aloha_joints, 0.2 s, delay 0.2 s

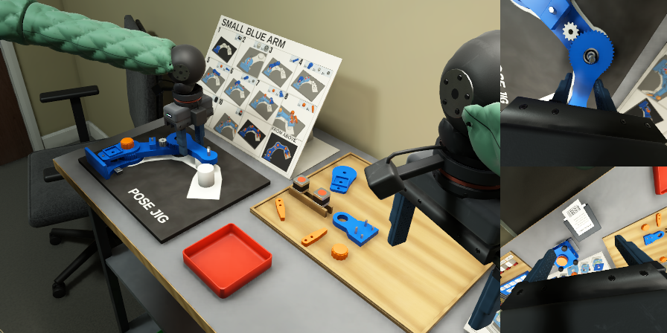R joints 111 71 -86 131 -69 103 -99, 526 -330 299, 0 0 -100, 32 95 0, 110. L joints 106 61 -115 113 93 -77 -36, 701 346 54, -1 -1 -100, 100 6 -1, 41. Torso joints 608. Base. Camera 160 -435 663, 56 59 -58, 73 -68 1
[1.855, 1.065, -2.004, 1.977, 1.632, -1.346, -0.634, 0.37, 1.945, 1.245, -1.509, 2.292, -1.206, 1.797, -1.728, 1.00, 0.608, 0.000, 0.000, 0.000]

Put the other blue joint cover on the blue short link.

[1.879, 1.063, -1.976, 1.980, 1.661, -1.387, -0.614, 0.40, 1.945, 1.246, -1.509, 2.292, -1.206, 1.797, -1.728, 1.00, 0.608, 0.000, 0.000, 0.000]
